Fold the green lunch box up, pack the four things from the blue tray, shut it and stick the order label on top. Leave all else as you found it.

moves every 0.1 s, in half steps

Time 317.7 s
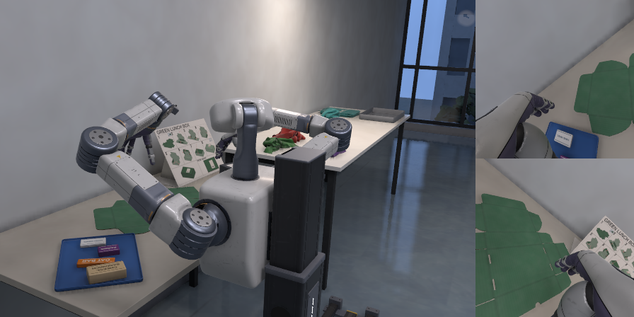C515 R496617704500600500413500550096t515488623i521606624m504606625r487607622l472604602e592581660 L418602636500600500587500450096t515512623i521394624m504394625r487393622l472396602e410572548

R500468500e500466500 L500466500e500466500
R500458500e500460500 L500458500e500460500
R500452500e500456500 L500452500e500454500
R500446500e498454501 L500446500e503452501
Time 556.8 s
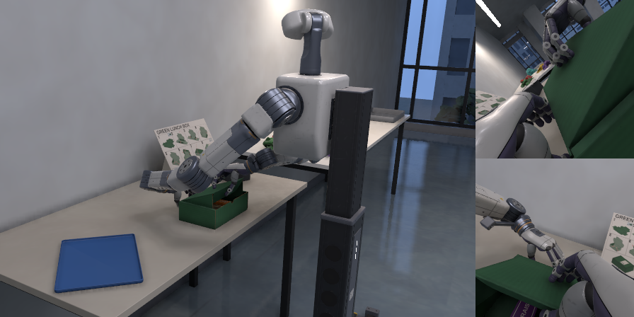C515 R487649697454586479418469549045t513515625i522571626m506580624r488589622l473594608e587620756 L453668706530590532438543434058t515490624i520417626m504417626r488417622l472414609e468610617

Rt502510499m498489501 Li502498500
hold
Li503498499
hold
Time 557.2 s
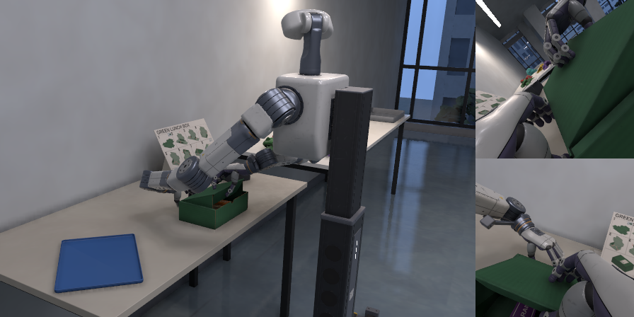C515 R487649697455587479419470549047t513513625i522571626m507580624r488589622l473594608e587620756 L453668706530590532438543434057t515490624i520418625m504417626r488417622l472414609e467610617

hold
R498526504491498482500m498490501
R498522504490498480500t502506501i499504501m498495502r500503500l500502499
R498518504488498477500t502490501i499516502m499509502r500510500l500506497 Li503496500
R497514502490498476500t502479499i500529500m499523502r500515500l500508496
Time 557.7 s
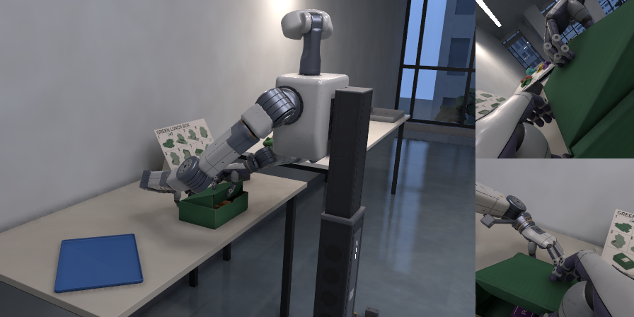C515 R488650697458588476417474550058t513507626i521577627m507583625r488593622l473595607e586619756 L453668706530590532438543434057t515490624i521418625m504417626r488417622l472414609e467610617

R497510502489498479500t503480497i500528497r500511500 Li503496500
R500500500489498483500t502486496i500518496m497518498r500508499l499507497
R507498496493500488500t502493498m498507499l499506497
R510498494496500490500t501496498m499502499 Li501499500
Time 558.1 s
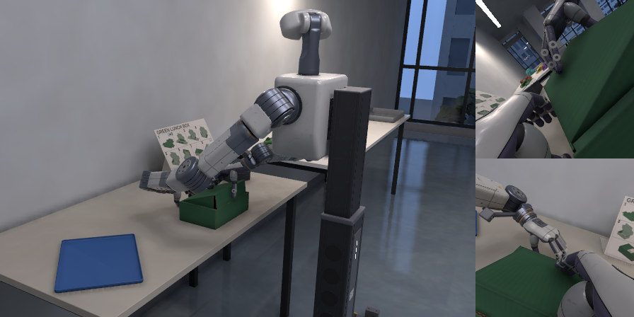C515 R488651697468590471415486550096t516485622i521606624m504608625r488607621l472603603e584618758 L453668706530590531438544435059t515490624i523415625m504417626r488417622l472414609e468610617

R512498493496500493500t500501501
R510500494t499503501 Li500501500
R510502494t499503501r500499501 Li499501501
R508502495501500497500r499498501 Li498502500
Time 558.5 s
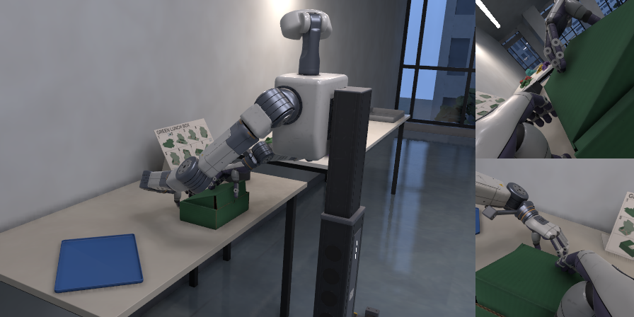C515 R490650696471591470414489550096t515487622i521606624m504607625r488610621l472605602e584618758 L453668706530590532438544435058t515490624i523415625m504417626r488417622l472414609e468610617

Rm500499500r499496501
hold
R502502499r499495502
hold
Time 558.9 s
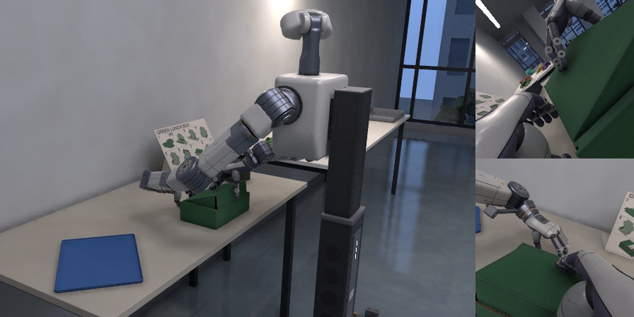C515 R491650695471591470414490550096t515487623i521606624m504607625r487609621l472605602e584618757 L453668706530590532438544435058t515490624i521417625m504417626r488417622l472414609e468610617

Rr500495502
Rr500495501
hold
Rr500495501
hold
Rr500495501
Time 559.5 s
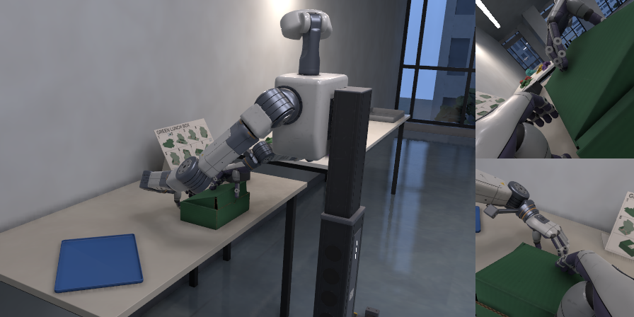C515 R491650695472591470414490550096t515487623i521606624m504606625r488607621l472605602e584619757 L453668706530590532438544435058t515490624i521417625m504417626r488417622l472414609e468610617

hold
hold
Rr499496502
hold
hold
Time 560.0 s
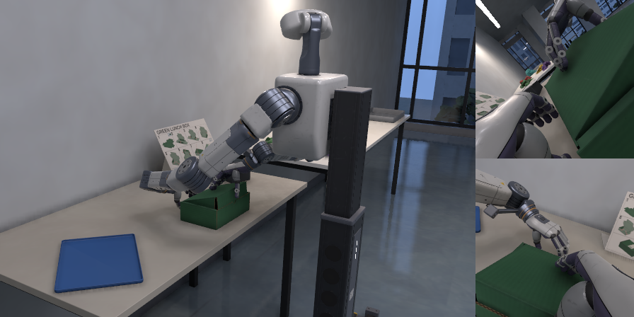C515 R491650695472591470414490550096t515487623i521606624m504606625r488606622l472605602e584619757 L453668706530590532438544435058t515490624i521417625m504417626r488417622l472414609e468610617

hold
hold
hold
Rr500497500
hold
hold
hold
Rr499497501
hold
hold
hold
Rr500497501
hold
hold
Rr500498501
hold
hold
hold
hold
hold
hold
hold
hold
hold
Rr499498500
hold
hold
hold
hold
hold
hold
Rr500498501
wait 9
R500502500501500497500
R499504498503500493500
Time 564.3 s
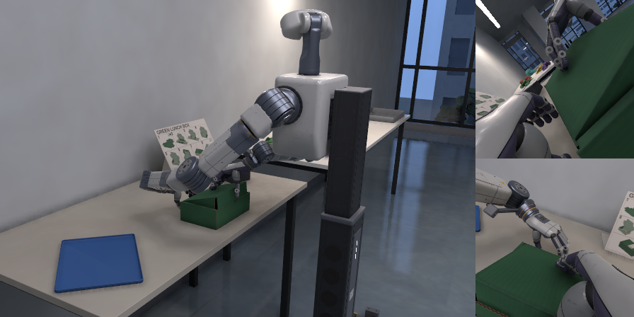C515 R491651695472591470414490550096t515487623i521606624m504606625r488607622l472605602e584619757 L453668706530590532438544435058t515490624i521417625m504417626r488417622l472414609e468610617

R498508497504502488500
R500510496507502484500
R500512496507502481500r499498501
R500512496507500481500 L496500500
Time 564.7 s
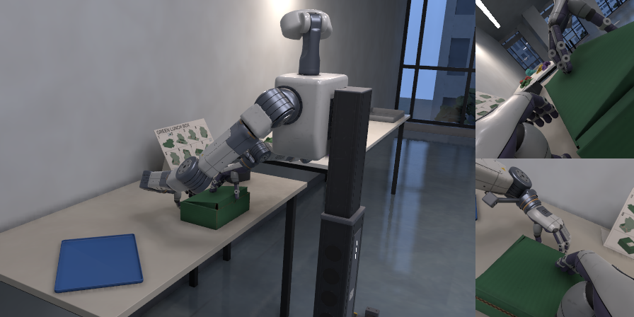C515 R491653695482595475414497551096t515487623i521606624m504606625r488607622l472605602e579620755 L453668706530590532438544435058t515490624i521417625m504417626r488417622l472414609e468610617

R500512496506500480500e460502492 L488494500
R498512497506500480500 L479486501
R499514498507500481500 L472464494
R499512498507500484500 L468440482
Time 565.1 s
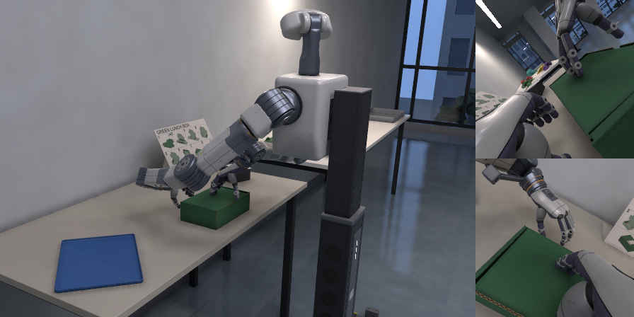C515 R491654694493598480414504551096t515487623i521606624m505607624r487607622l472605602e572620753 L449663705530590532438544435058t515490624i521417625m504417626r488417622l472414609e466608618

R501504497504500488500m499498501 L467416469
R502494499 L471406464e478478450
R500474500r500499500 L475418468
R498454501m499496501r500501499 L483440477
